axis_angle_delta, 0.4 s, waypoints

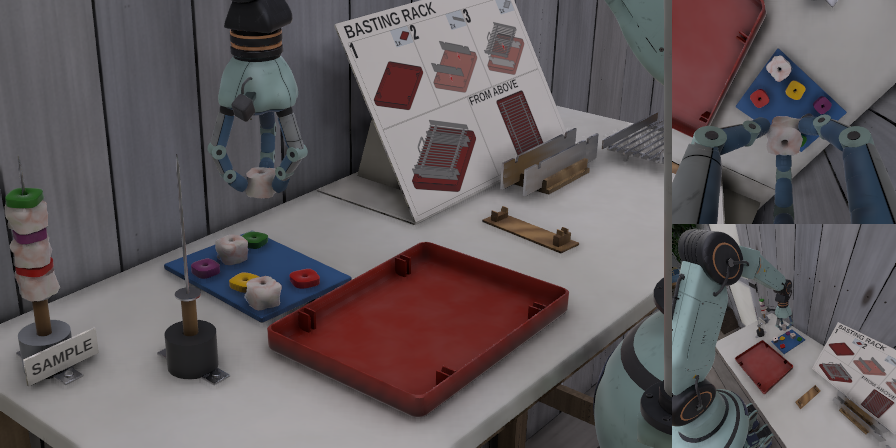R 493 135 150, 0 0 -100, 100 10 0, 35, tips 0 -25 146, 23 13 146, -21 12 146. Base. Camera -360 940 618, 61 -67 -41, -74 -67 -1

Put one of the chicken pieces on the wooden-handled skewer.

position: -3.0 8.7 11.2; rotation: 0.38 0.92 -0.01 0.3; gripper: 2.0; thumb: 0.0 0.5 -0.2; index: -0.7 -0.4 -0.3; middle: 0.7 -0.4 -0.3
base: 0.0 0.0 0.0
